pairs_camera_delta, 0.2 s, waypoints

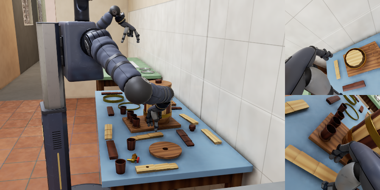R 53 158 1279, -1 96 27, -35 -26 90, 53, tips 15 13 124, 24 81 125, 6 81 125, -10 40 66, -21 39 60. L -85 -374 1765, -2 96 27, -91 10 -40, 96, tips 15 12 123, 23 -106 124, 6 -106 125, -10 -40 66, -21 -39 60. Base. Camera 559, 2 -96 -27

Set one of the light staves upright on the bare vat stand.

R: position x=-1 y=+5 z=+1 rotation rx=-0.2 ry=-0.4 rz=+0.4 grip=+1 thumb thumb_x=+0 thumb_y=+0 thumb_z=+0 index index_x=+0 index_y=+0 index_z=+0 middle middle_x=+0 middle_y=+0 middle_z=+0 ring ring_x=+0 ring_y=+0 ring_z=+0 little little_x=+0 little_y=+0 little_z=+0 | L: position x=+0 y=+0 z=+0 thumb thumb_x=+0 thumb_y=+0 thumb_z=+0 index index_x=-1 index_y=+0 index_z=+0 middle middle_x=+0 middle_y=+0 middle_z=+0 ring ring_x=+0 ring_y=+0 ring_z=+0 little little_x=+1 little_y=+1 little_z=+1 | base forward=+0 left=+0 turn_left=+0.0
